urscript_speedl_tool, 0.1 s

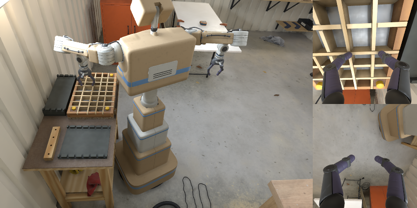R 526 946 1353, 0 100 0, -100 0 -9, 49, tips 0 -33 146, 0 33 147. L -447 1063 1271, 0 100 0, -100 0 -8, 65, tips 0 42 146, 0 -40 146. Base. Camera 1137, 6 69 72, 100 -8 0

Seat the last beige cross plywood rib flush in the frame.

speedl(in_tool([0.003, -0.006, 0.002, 0.00, 0.00, 0.00]), a=5) # right
rq_move(155) # right
set_thumb([0.000, 0.000, 0.000]) # right
set_index([0.000, 0.000, 0.000]) # right
speedl(in_tool([0.001, -0.008, 0.014, 0.00, 0.00, 0.00]), a=5) # left
rq_move(121) # left
set_thumb([0.000, 0.000, 0.000]) # left
set_index([0.000, 0.000, 0.000]) # left
set_base([0.000, 0.000, 0.00])
